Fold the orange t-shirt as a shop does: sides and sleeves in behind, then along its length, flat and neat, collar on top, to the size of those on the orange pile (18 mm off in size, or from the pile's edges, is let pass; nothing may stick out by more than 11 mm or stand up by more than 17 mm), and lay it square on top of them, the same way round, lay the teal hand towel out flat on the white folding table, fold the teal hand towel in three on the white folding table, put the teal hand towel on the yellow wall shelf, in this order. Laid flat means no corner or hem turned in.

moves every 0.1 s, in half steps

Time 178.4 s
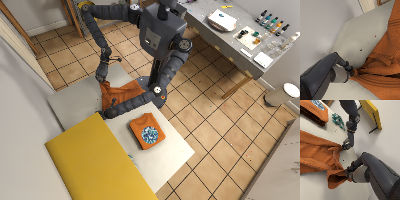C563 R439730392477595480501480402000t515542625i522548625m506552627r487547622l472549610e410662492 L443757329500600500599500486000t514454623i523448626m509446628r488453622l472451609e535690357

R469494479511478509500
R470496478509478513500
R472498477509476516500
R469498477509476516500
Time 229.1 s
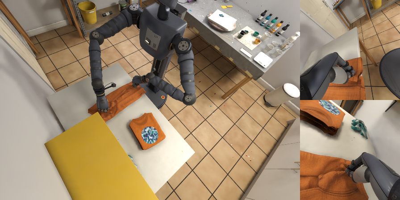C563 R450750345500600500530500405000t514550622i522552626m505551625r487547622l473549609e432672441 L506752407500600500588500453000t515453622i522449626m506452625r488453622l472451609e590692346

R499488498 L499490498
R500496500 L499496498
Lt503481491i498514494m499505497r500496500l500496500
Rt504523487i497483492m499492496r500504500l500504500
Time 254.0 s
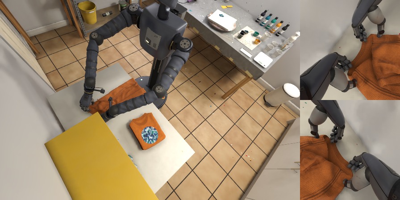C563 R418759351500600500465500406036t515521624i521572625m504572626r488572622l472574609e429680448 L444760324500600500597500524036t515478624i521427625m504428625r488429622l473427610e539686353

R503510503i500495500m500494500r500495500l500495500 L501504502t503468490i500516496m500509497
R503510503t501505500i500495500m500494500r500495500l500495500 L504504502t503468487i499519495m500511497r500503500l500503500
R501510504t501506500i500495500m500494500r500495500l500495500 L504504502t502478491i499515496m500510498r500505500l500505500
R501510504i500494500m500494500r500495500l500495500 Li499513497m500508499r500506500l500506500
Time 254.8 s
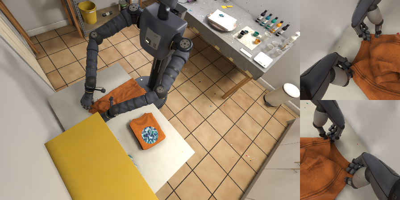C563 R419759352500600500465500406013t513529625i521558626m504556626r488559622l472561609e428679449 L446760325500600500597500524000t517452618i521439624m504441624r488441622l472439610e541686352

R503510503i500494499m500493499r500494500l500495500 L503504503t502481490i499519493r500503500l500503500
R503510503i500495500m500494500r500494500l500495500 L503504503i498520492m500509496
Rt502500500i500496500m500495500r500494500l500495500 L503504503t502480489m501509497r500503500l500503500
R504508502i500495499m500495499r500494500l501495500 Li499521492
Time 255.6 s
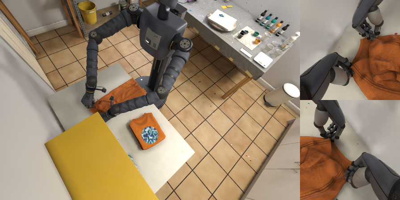C563 R420759353500600499465499406000t514535623i521548625m503548625r487547622l473549609e427679450 L447759325500600500597500524000t519451619i524439625m504445624r487446622l472444610e543686351

Rt506535482i498481490m502488493 Lt501478488l500501500
Rt506535482i497480490m502488494 L500506500r500501500l500501500
Li495522491m500508496r500501500
Rt506536482i497479489 Lt500478487i495523491r500501500l500501500
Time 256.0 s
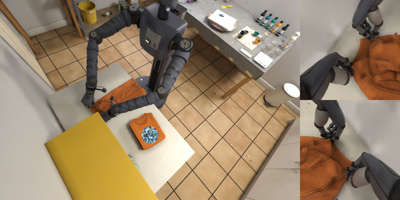C563 R421759353500600499465499406000t514536623i521547625m504548626r487547622l473549609e427679450 L447759326500600500597500524000t519450619i523438626m504446624r488447622l472445610e543686351

hold
Rt506537481 Li499524490r500501500
L500506497t502477487l500501500
R500504503 L500502500
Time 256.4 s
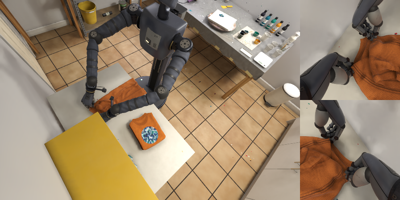C563 R421759353500600499465499406000t514537623i521547625m504548626r487547622l473549609e427679450 L447759325500600500597500524000t520450619i528441626m503448623r488448622l472446610e543686351

R501498504 L501496502i490520492m501507497r500501500
R503490503t506530484 L504488502i489518493l501501500
R504480505 L505480506t502478487m501508497r500501500
R508474506e488478508 L508472506i491520491m501509496r500502500l500502500
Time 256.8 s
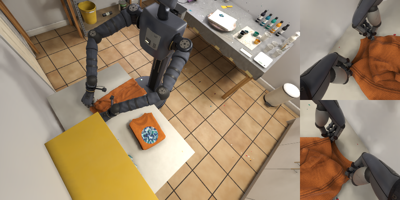C563 R421757353500600500465500406000t512545621i521544623m504547625r487547622l473549609e426678451 L447757326500600500597500524000t516448619i527442626m503447624r487449622l473447610e545684349

R511472509 L509472508i493522490
R512474511 L509474511t504478486
R512476511 L511476509
R511478509 L511478509i497524489
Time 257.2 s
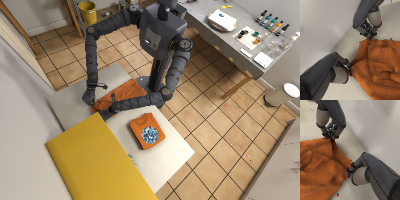C563 R424752356500600500465499406000t512546621i521544623m504547626r487547622l473549609e423674453 L450752328500600500597500524000t514447619i522440626m502448624r487451622l472449610e549681346

R508482509 L511484509e513484491
R508490506 L507488508
R505494503 L503492503
hold
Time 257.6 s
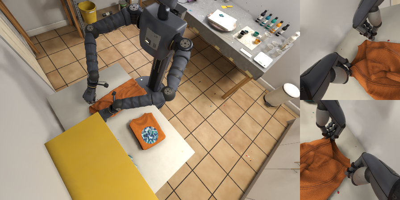C563 R425749357500600500465499406000t512546621i521544623m504547626r487547622l473549609e422672455 L451749329500600500597500524000t514447619i522440626m502448624r488451622l472449610e551679345

Rt505512495i499495497m501498497r500504500l500503500 L500500500
Rt503507497i500498499m500500498l500504500
Rt502503498i500499499m500500498
Rt502502498i500498499m500499499
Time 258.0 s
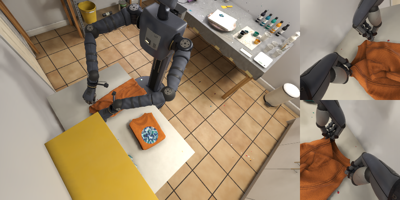C563 R425749357500600500465500406000t513546621i522547625m503549625r487550622l473552609e422672455 L451749329500600500597500524000t514447619i522440626m502448624r488451622l472449610e551679345

R500500500502500499500t501498500i500499500m500501500r500501500l500501500
R497498497504500499500t501490502i501507502m499509502r500508501l499508501
R495494494507500499500t500478503i501520503m499518502r500519500l499518501
R489494488510498496500t500473502i501525502m499521501r500523500l500518501
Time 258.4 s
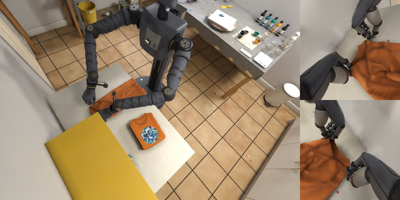C563 R424748356501600503465503406006t513535622i523553627m502559627r487560623l471562610e423672453 L451749329500600500597500524000t514447619i522440626m502448624r488451622l472449610e551679345

R487494485516498494500t500481501i501520500m501513499r500516499l501516499
R488496484520498493500i499514498m501511499r500508499
R490500485520498493500t501497500i498507498l500506499
R491508487519500494500t501499501m501504500
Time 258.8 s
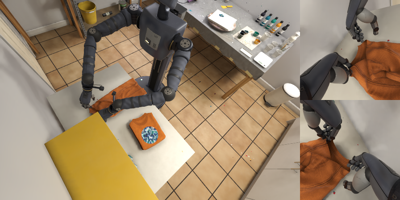C563 R422748353506599516467517407044t513517623i523576626m503576626r487576621l472578609e428672445 L451749329500600500597500524000t514447619i522440626m502448624r488451622l472449610e551679345

R495512488517500496500t501500501l500501500
R498518491514500495500
R499520496512500495500t501501500i499499499m500499499
R500516497507500496500
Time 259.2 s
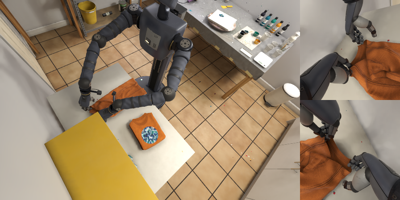C563 R421751352510596527468529410045t514517624i522576626m504576626r487576621l472579609e437676437 L451749329500600500597500524000t514447619i522440626m502448624r488451622l472449610e551679345

R502510499504500499500i499500500
hold
hold
hold
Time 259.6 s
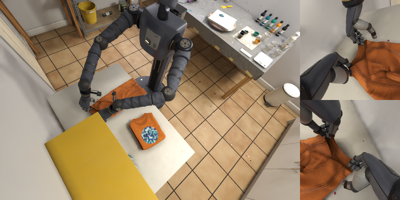C563 R422752352511595529468531410044t515517624i521576626m504576625r487576621l472579609e439677435 L451749329500600500597500524000t514447619i522440626m502448624r488451622l472449610e551679345

hold
hold
R500508500
R500518500
R501522502
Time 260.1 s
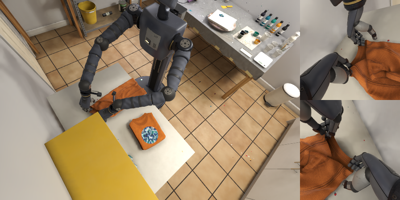C563 R422755352511595529468531410044t515517624i521576626m504576625r487576621l472579609e440678434 L451749329500600500597500524000t514447619i522440626m502448624r488451622l472449610e551679345

R501520502
R500514500
R500504500
hold
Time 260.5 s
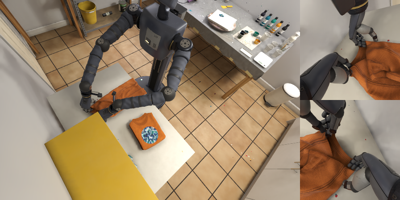C563 R422757352510595529468531410044t515517624i521576625m504576625r487576621l472579609e442680434 L451749329500600500597500524000t514447619i522440626m502448624r488451622l472449610e551679345

hold
Rt500504500i500495500m500496500r500496500l500496500
Rt500505500r500495500l500495500
Ri500495500m500496500r500495500l500495500
Rt500504500i500494500m500496500r500495500l500495500
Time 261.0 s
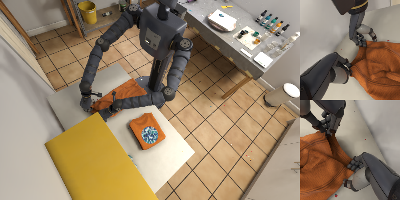C563 R422757352510595529468531410035t515521624i521571626m504572625r487572621l472574609e441680434 L451749329500600500597500524000t514447619i522440626m502448624r488451622l472449610e551679345

Rt500503500i500495500m500496500r500495500l500495500
Rt500504500i500494500m500496500r500495500l500495500
Rt500504500i500494500m500496500r500495500l500495500
Rt500504500i500494500m500496500r500495500l501494500
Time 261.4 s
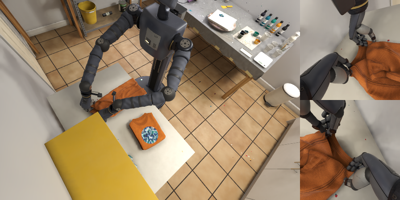C563 R422757352510595529468531410025t515526624i521564626m504567625r487565621l472567609e441680434 L451749329500600500597500524000t514447619i522440626m502448624r488451622l472449610e551679345

Rt500504500i500494500m500496500r500495500l501494500
Rt500504500i500494500m500496500r500495500l500495500
Rt500504500i500494499m500496500r500495500l500495500
Rt500504500i500494499m500496500r500495500l500495500
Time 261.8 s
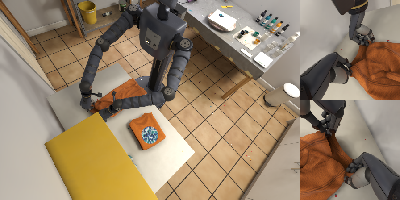C563 R422757352510595529468531410014t515530624i521556626m504562625r487559622l472560609e441680434 L451749329500600500597500524000t514447619i522440626m502448624r488451622l472449610e551679345

Rt500505500i500494500m500496500r500495500l500494500
Rt500505500m500496500r500495500l500494500
Rt500505500i500495499m500496500r500495500l500494500
Rt500505500i500495498m500495500r500495500l500494500
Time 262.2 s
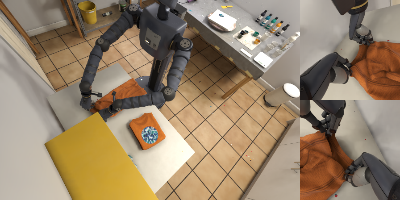C563 R422757352510595529468531410003t515536624i521551626m504557625r487553622l472553610e441680434 L451749329500600500597500524000t514447619i522440626m502448624r488451622l472449610e551679345

Rt500505500m500495500r500495500
Rt500507500m500495500r500496500
Rt500508499m500495500
Rt501509499m500495500
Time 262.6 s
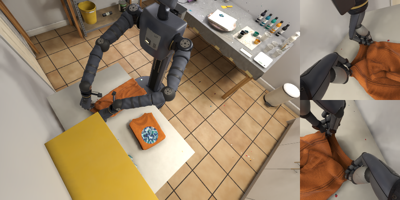C563 R422757352510595529468531410000t514538626i521550625m504552625r487548622l472549610e442680434 L451749329500600500597500524000t514447619i522440626m502448624r488451622l472449610e551679345

Rt502511497m500498499
Rt503526489i499489495m501494496
Rt506539480i498481491m501490494
Rt506540477i497479490m501488493
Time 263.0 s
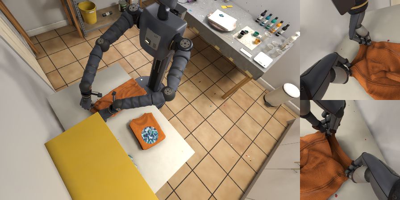C563 R422757352510595529468531410000t514544624i521549625m504552626r487547622l472549609e442680434 L451749329500600500597500524000t514447619i522440626m502448624r488451622l472449610e551679345

hold
R501500502
hold
hold
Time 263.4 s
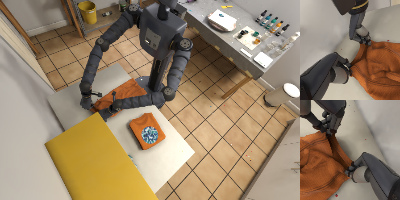C563 R422757352510595529468531410000t512546623i522547625m501552626r487547622l472549609e441680434 L451749329500600500597500524000t514447619i522440626m502448624r488451622l472449610e551679345

hold
R501500502
hold
R500500503
hold
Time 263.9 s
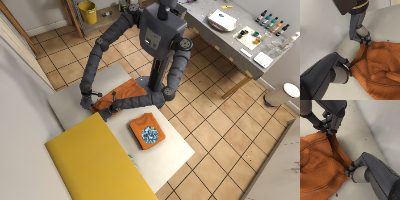C563 R422757352510595529468531410000t512546623i522547625m501552626r487547622l472549609e441679435 L451749329500600500597500524000t514447619i522440626m502448624r487451622l472449610e551679345

hold
R501500502
hold
R501498502
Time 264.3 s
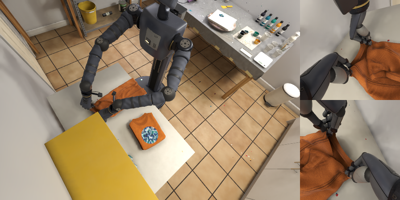C563 R422757353510595529468531410000t512547623i522547625m501552626r487547622l472549609e440679435 L451749329500600500597500524000t514447619i522440626m502448624r488451622l472449610e551679345

hold
R501500502
hold
hold
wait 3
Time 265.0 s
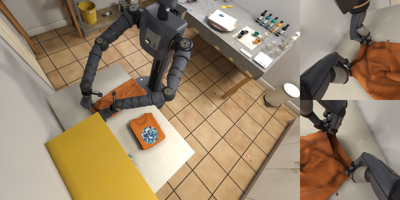C563 R422757353510595529468531410000t512547623i522547624m501552626r487547622l472549609e440679435 L451749329500600500597500524000t514447619i522440626m502448624r488451622l472449610e551679345

R501498502498500501500
R501494502494500502500e479486513
R501488504490500504500
R504484510486500505500
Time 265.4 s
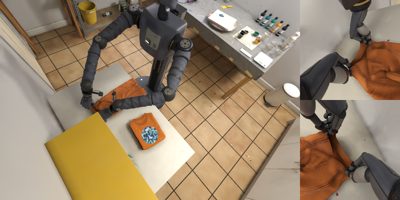C563 R422756353509596525468527409000t512547623i522547624m501552626r487547622l472549609e436677438 L451749329500600500597500524000t514447619i522440626m502448624r488451622l472449610e551679345

R506482513484500506500
R507480515481500506500
R509480513480502507500t508534480
R510482515481502506500
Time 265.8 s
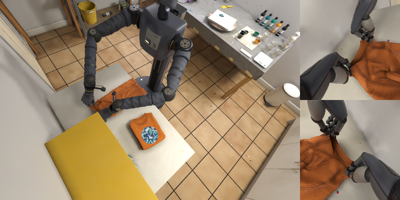C563 R424752355504599512466512407000t512547623i522547624m501552626r487547622l472549609e426672448 L451749329500600500597500524000t514447619i522440626m502448624r488451622l472449610e551679345

R509484513484502506500
R508486512487502503500
R508490509490500501500
R505494506493500501500
